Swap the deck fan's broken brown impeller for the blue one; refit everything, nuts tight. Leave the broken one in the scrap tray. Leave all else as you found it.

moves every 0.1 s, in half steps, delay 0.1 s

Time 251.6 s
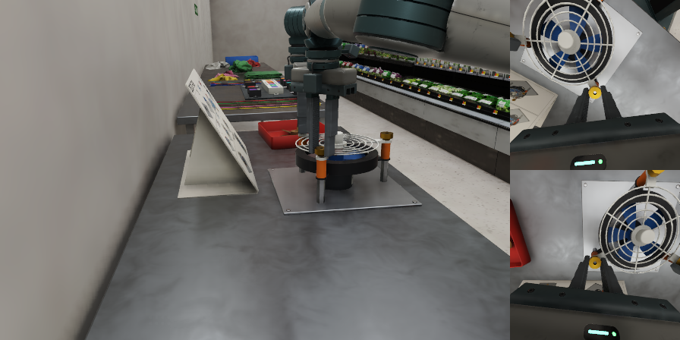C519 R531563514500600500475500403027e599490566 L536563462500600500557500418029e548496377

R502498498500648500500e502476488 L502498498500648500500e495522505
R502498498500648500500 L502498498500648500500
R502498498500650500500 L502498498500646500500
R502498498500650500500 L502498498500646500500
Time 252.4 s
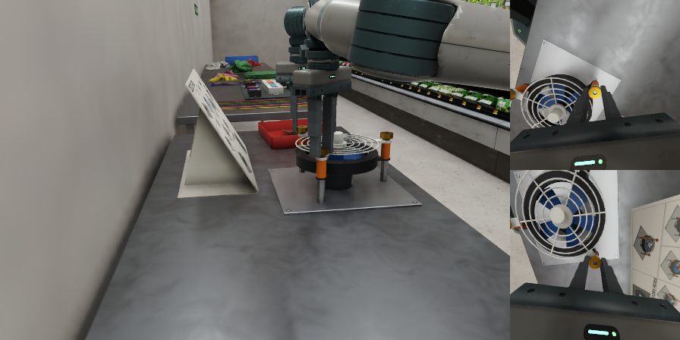C519 R531563514500600500407500536027e601481562 L536563462500600500413500451028e546503377

L502498498498552500500
hold
hold
hold
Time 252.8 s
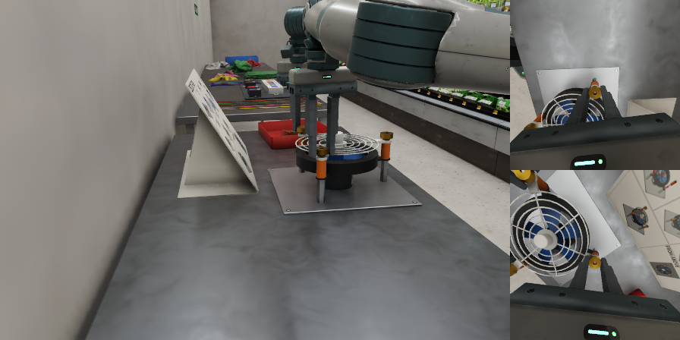C519 R531563514500600500423500564027e601480562 L536563462500600500402500481028e546504378

R502498498500500500513 L502498498500500500512
hold
hold
hold
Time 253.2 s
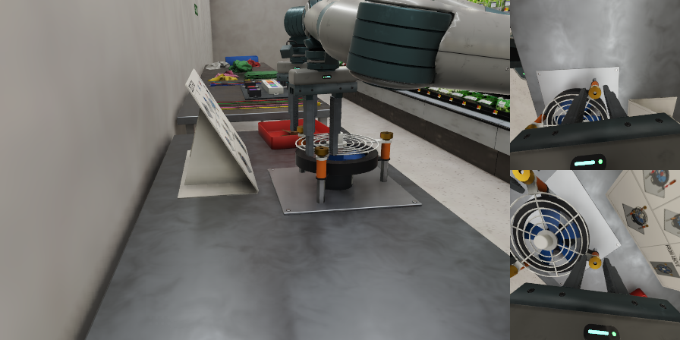C519 R531563514500600500423500564040e601480561 L536563462500600500402500482040e546504378

R502498500500500500534 L504498501500500502534
R502498500500470500500 L504498501500470502500
R502498500500424500500 L502498500500424500500e502490502
R502498500500384500500 L502498500500384500500
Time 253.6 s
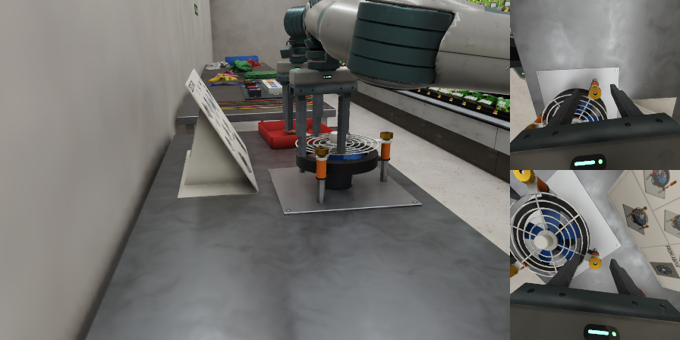C519 R531563514500600500418500558074e600481562 L536563462500600500404500474074e546503378

R502498500500360502500e493530509 L500498500500362500500
R502500502500352502500 L502498500500352500500
R502498500500350502500 L502498498500350500500e504480501
R502498500500350500500 L502498498502348500500
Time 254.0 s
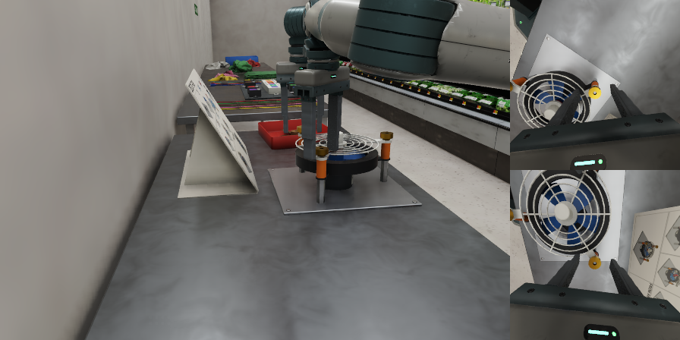C519 R531563514500600500401500485074e600485564 L536563462500600500449500414074e547500378

R504498499502350500500 L502498500502350500500
R502498500502350500500 L502498498500350500500
R502498498500348500500 L502498500500350500500e503480504
R502498500500348500500 L502498500500348500500
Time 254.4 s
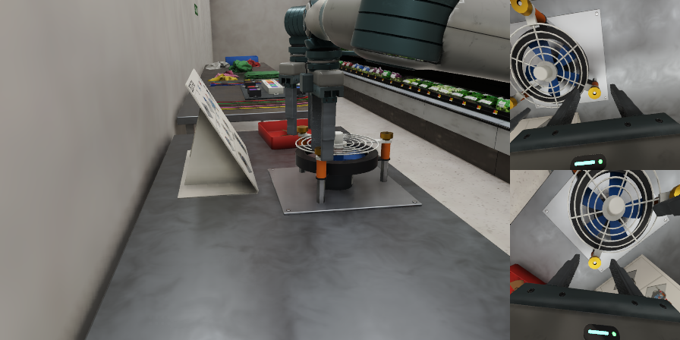C519 R531563514500600500447500415074e599490565 L536563462500600500531500405074e548497377

R502498500500350500500 L502498500500348500500
R502500500500350500500e496524503 L502498500502348500500
R502498498500350500500 L502498500502350500500e506476503
R502500498500348500500 L502498498500350500500
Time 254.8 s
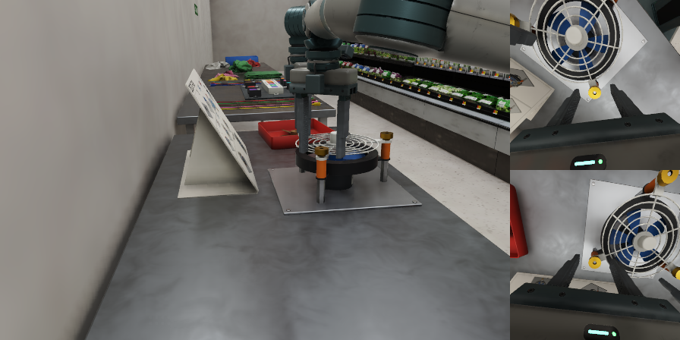C519 R531563514500600500529500404074e598494567 L536563462500600500592500462074e548493377

R504498499500348500500 L502498498500350500500
R504498501500350500500 L502498498500348500500
R502498500500350500500 L502498500500348500500e507474505
R502498500500350500500 L502498500500350500500
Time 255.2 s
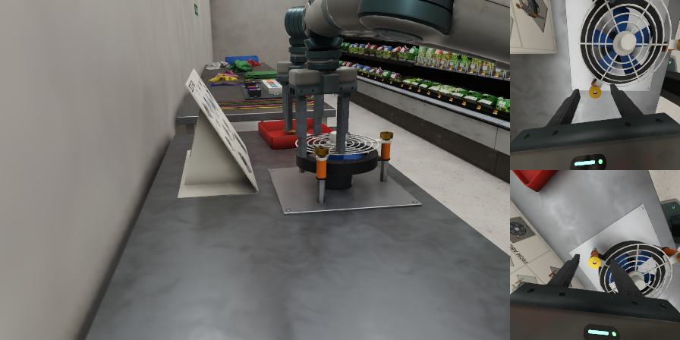C519 R531563514500600500591500459074e598497567 L536564461500600500589500545074e550489378

R502498500500348500500 L504496501500350500500
R502498500500348500500 L504498501500350502500
R502498500500350500460e494514497 L502498500500350502460e511468510
R502498498500380500460 L502498498500378500460
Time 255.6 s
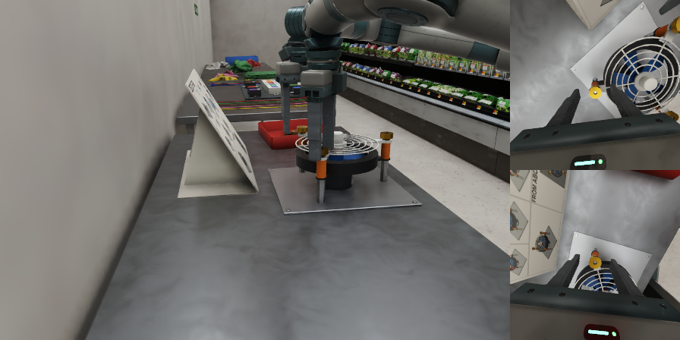C519 R531563514500600500590500543073e598501568 L536564462500600500525500597074e551484379

R502498498500426500460 L502496498500424500460
R502498498500466500467 L502498498500466500464
hold
hold
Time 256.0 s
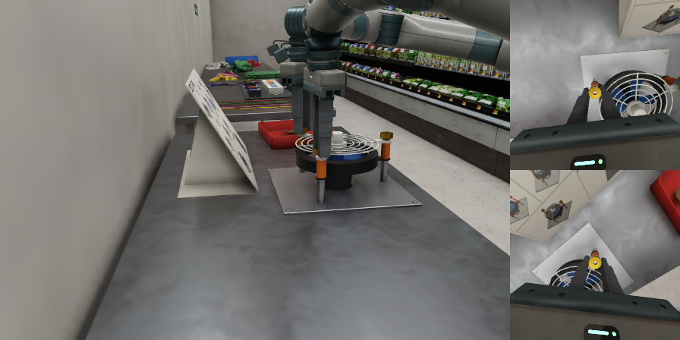C519 R531563514500600500565500576028e598501568 L536564462500600500482500598027e552481379

hold
R502498498500530500500 L502498498500530500500
R502498498500576500500 L502498498500576500500
R502498498500618500500 L502498498500618500500
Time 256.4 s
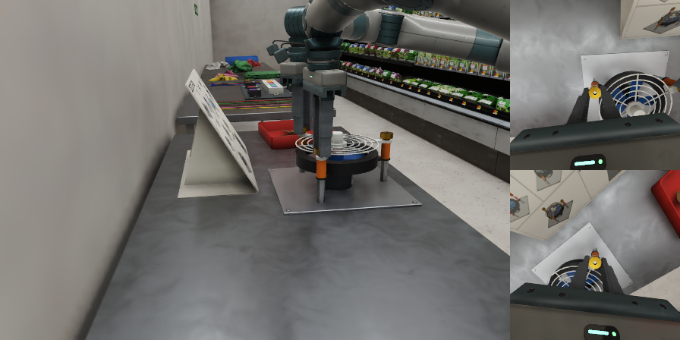C519 R531563514500600500570500571028e598500568 L536564462500600500489500599027e552482379

R502498498500640500500 L502498498500640500500e488532496
R502498498500646500500 L502498498500648500500
R502498498500650500500 L502498498500650500500
R502498498500650500500e499482492 L502498498500650500500
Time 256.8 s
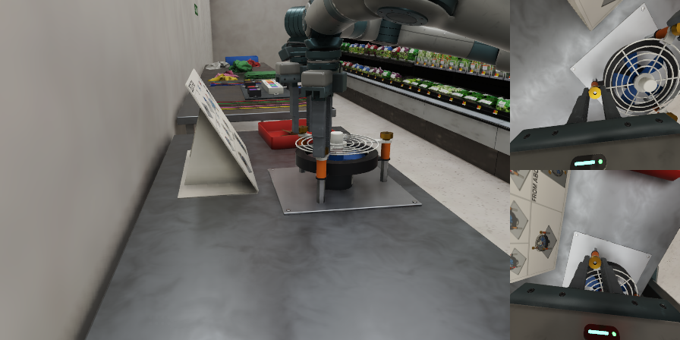C519 R531563514500600500600500503028e598498568 L536564462500600500561500579027e550487378

R502498498500652500500 L502498498500652500500
R502498498500650500500 L502498498500652500500e492528501
R502498498500650500500 L502498498500652500500
R502498498500650500500 L502498498500650502500
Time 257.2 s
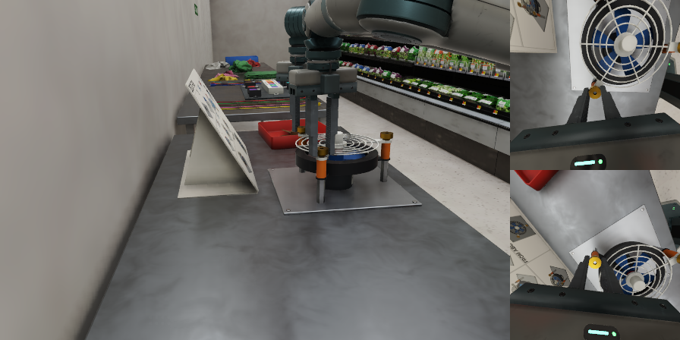C519 R531563514500600500568500426028e598495567 L536564462500600500600500505027e549492377

R502498498500652500500 L502498498500650502500
R502498498500652500500e499480490 L502498498500650500500e494524503
R502498498500652500500 L502498498500652500500
R502498498500652500500 L502498498500652500500
